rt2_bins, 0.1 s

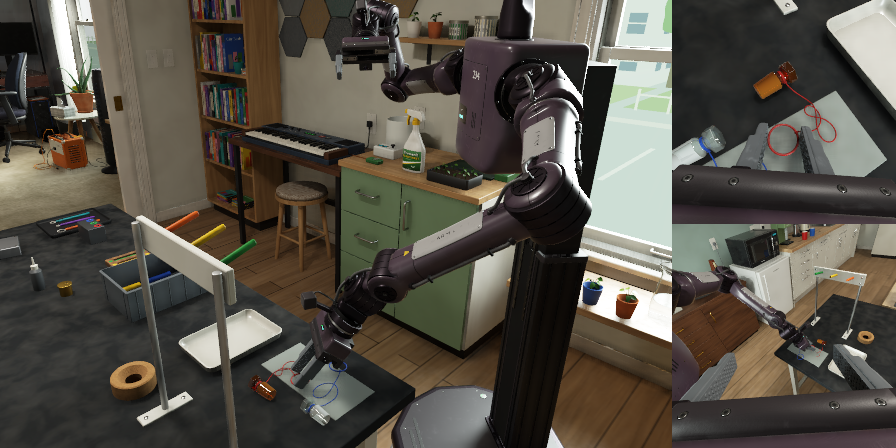R 365 -66 1332, 9 89 -44, 99 -12 -4, 110. L 530 345 823, 60 7 -80, 11 -99 0, 36. Camera 518 1134 1467, -7 -92 -39, -100 7 0

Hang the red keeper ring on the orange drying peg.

0 128 128 128 128 128 128 0 130 129 138 132 125 127 255
